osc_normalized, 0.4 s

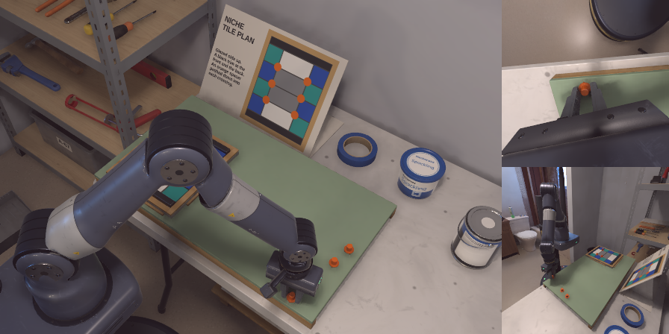R 360 -356 800, 1 0 -100, -20 98 0, 22. Base. Camera -158 -632 1917, 52 39 -76, 60 -80 0

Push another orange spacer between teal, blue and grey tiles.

[0.000, 0.002, -0.003, 0.003, 0.002, -0.004, 0.88, 0.000, 0.000, 0.000]
